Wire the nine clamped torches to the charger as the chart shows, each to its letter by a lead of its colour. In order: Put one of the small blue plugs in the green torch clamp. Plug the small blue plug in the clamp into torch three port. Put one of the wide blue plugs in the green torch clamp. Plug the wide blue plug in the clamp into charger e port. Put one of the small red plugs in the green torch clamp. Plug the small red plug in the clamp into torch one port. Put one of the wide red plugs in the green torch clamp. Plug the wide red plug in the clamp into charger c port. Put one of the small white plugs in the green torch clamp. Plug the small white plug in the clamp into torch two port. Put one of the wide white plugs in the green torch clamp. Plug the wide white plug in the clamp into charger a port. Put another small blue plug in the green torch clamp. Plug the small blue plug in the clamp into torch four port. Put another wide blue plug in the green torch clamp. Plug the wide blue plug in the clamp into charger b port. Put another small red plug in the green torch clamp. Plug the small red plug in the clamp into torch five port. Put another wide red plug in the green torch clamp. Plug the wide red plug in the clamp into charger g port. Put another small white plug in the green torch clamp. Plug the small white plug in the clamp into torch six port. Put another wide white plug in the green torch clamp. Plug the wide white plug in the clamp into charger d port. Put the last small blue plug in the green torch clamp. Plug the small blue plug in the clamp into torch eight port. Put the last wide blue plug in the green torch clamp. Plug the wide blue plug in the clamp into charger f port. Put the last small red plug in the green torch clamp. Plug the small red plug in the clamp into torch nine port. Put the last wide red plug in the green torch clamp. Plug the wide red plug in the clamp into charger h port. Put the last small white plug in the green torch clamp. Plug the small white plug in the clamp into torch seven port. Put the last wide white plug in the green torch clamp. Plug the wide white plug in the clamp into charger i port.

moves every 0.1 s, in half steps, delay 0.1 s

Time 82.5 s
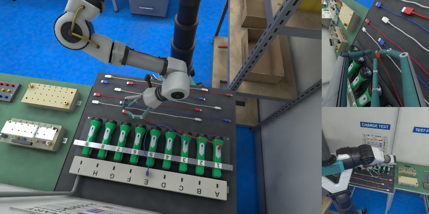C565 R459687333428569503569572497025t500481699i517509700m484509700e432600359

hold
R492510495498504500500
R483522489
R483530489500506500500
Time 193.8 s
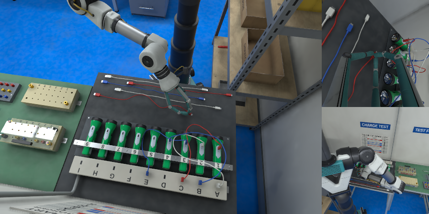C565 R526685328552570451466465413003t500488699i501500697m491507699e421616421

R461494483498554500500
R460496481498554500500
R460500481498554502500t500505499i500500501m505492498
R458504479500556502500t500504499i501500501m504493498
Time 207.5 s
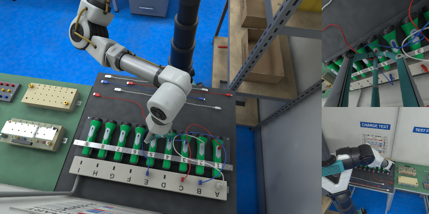C565 R489675298486599499537505407000t500495699i505503699m494504699e438610365

hold
R500504504
R500498504t500509497i489494496m513492495
R502496502t500505498i494496497m508495496
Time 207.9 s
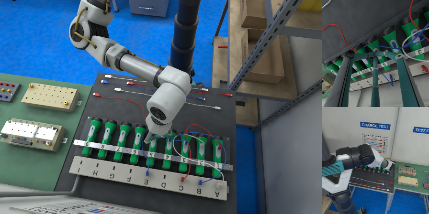C565 R490675298486599499537504407000t500494699i505503698m493504699e438610365

Rt500497500i501500500m500499499
Rt500492501i506503501m495502500
Rt500492501i507504501m494503500
R500496504i506504501m495503501
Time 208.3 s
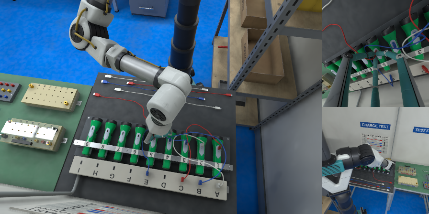C565 R490675298486599500537505407005t500491699i508504699m492505699e438610365

Ri502502500
hold
R502492504498500500500t500498500i501500500m499501500
R504470504496498498500
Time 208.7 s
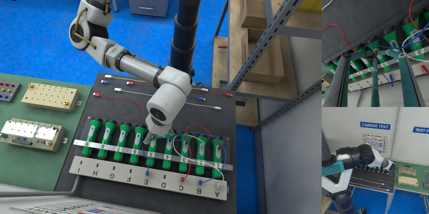C565 R490675298486599500537505407017t500485700i513508699m487507700e438610365

R506444506492498497500i502501500m498501500e474478496
R505420512483498493500t500499500e454468503
R498412520477496492500t500498500i502501500m498501500
R481422538475492492500i502501500
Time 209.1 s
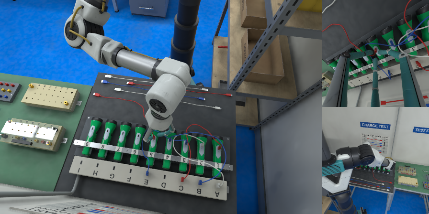C565 R490667298488599495538499407021t500483700i515508700m485509700e435608365

R460440555474486496500
R435466575476478502500
R420488586478472506500
R414502589485470509500e374384582
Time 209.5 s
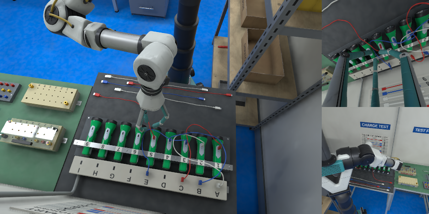C565 R484659305491598480544486412024t500482700i517509700m484509700e421601373

R420510584489472511500e389366565
R426512580493474513500e409362549
R428516580499472516500e430370535
R426520580508470521500
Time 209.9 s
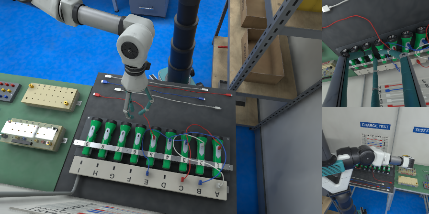C565 R470660317489595472558483420024t500482700i517509700m484509700e403583385

R427524576514470527500
R431526571520472531500
R433526567525472534500
R435528567527472536500
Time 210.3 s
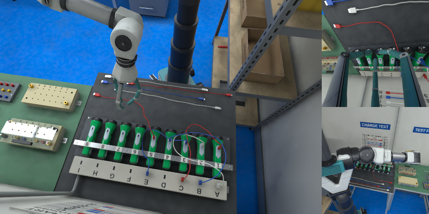C565 R458664329480595476571497430024t500481700i517509700m484509700e396568388

R435528567529474536500
R435528565529474536500
R433528565529474536500
R433530567527474536500
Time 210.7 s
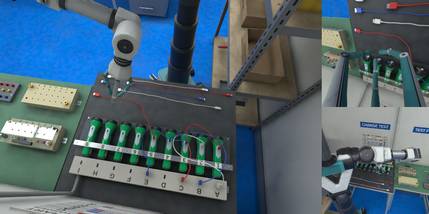C565 R446668340465593486579521443024t500481700i517509700m484509700e396563384

R435532567527474536500e505534512
R442528560524476532500e503532514
R463518541518484523500e502520506
hold
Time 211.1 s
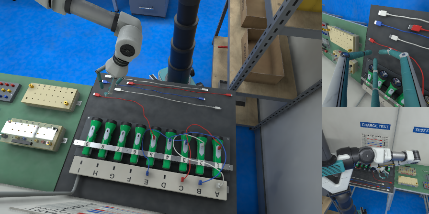C565 R435673350450587493580543458024t500481700i517509700m484509700e397567386

R495500508
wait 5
R502500502
hold
hold
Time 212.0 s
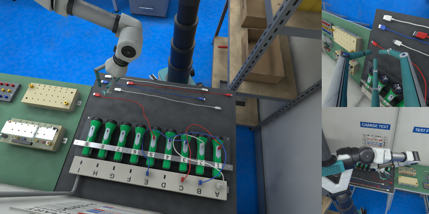C565 R433674352448585495580547461024t500482700i517509700m484509700e397569386

hold
R489504509505492508500
R473512516511486517500
R461522521518480523500
R459528519522480524500
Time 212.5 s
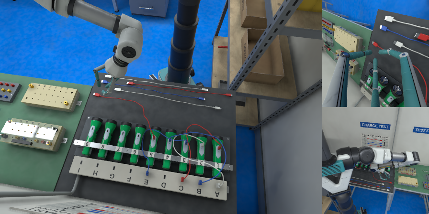C565 R432674353445584495579550465024t500481700i517509700m484509700e397570387

R465538515526484524500
R475546508528488524500
R484554505532494522500
R490556503532496520500
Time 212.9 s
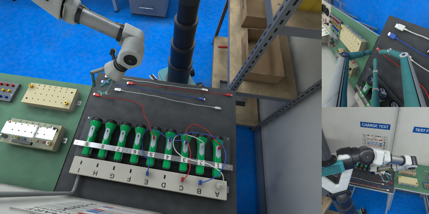C565 R425679355435576500575563479024t500481700i517509700m484509700e400580390

R496542500525498514500
hold
hold
hold
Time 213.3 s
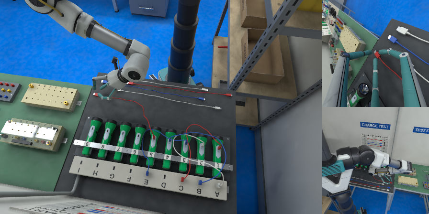C565 R423686356429570509569572490024t500482700i517509700m484509700e406592390

hold
hold
R488512495500510500500
R475524488500518500500
